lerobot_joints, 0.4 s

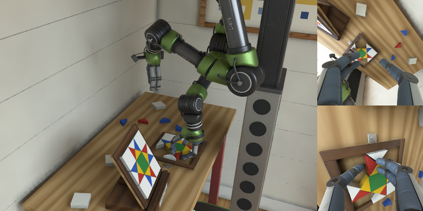R joints -82 8 63 15 -73 78, 165 176 35, 42 0 -91, 91 -1 42, 29, tips 0 -24 146, 12 22 147, -12 23 147. L joints -9 -28 140 27 -82 140, 308 134 304, -1 0 -100, 60 -80 0, 46, tips 0 32 145, 12 -31 147, -12 -31 147. Torso joints 841. Base. Camera -176 1320 846, 32 -84 -45, -93 -37 3
{"right_j1.pos": -82.2, "right_j2.pos": 7.9, "right_j3.pos": 62.7, "right_j4.pos": 15.5, "right_j5.pos": -73.0, "right_j6.pos": 77.7, "right_grip.pos": 23, "right_thumb_x.pos": 0.0, "right_thumb_y.pos": -23.5, "right_thumb_z.pos": 145.6, "right_index_x.pos": 11.5, "right_index_y.pos": 22.2, "right_index_z.pos": 146.7, "right_middle_x.pos": -11.5, "right_middle_y.pos": 22.5, "right_middle_z.pos": 147.1, "left_j1.pos": -9.4, "left_j2.pos": -28.0, "left_j3.pos": 140.1, "left_j4.pos": 26.9, "left_j5.pos": -81.9, "left_j6.pos": 139.9, "left_grip.pos": 36, "left_thumb_x.pos": 0.0, "left_thumb_y.pos": 32.1, "left_thumb_z.pos": 145.5, "left_index_x.pos": 11.5, "left_index_y.pos": -31.0, "left_index_z.pos": 146.6, "left_middle_x.pos": -11.5, "left_middle_y.pos": -30.7, "left_middle_z.pos": 146.9, "t1.pos": 840.8, "forward.pos": 0.0, "left.pos": 0.0, "turn_left.pos": 0.0}

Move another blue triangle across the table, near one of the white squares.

{"right_j1.pos": -82.1, "right_j2.pos": 6.1, "right_j3.pos": 68.3, "right_j4.pos": 15.2, "right_j5.pos": -76.6, "right_j6.pos": 78.5, "right_grip.pos": 23, "right_thumb_x.pos": 0.0, "right_thumb_y.pos": -23.9, "right_thumb_z.pos": 145.6, "right_index_x.pos": 11.5, "right_index_y.pos": 22.2, "right_index_z.pos": 146.7, "right_middle_x.pos": -11.5, "right_middle_y.pos": 23.2, "right_middle_z.pos": 147.0, "left_j1.pos": -9.4, "left_j2.pos": -28.0, "left_j3.pos": 140.1, "left_j4.pos": 26.9, "left_j5.pos": -81.9, "left_j6.pos": 139.9, "left_grip.pos": 36, "left_thumb_x.pos": 0.0, "left_thumb_y.pos": 31.7, "left_thumb_z.pos": 145.2, "left_index_x.pos": 11.5, "left_index_y.pos": -30.6, "left_index_z.pos": 146.5, "left_middle_x.pos": -11.5, "left_middle_y.pos": -30.3, "left_middle_z.pos": 146.8, "t1.pos": 840.8, "forward.pos": 0.0, "left.pos": 0.0, "turn_left.pos": 0.0}
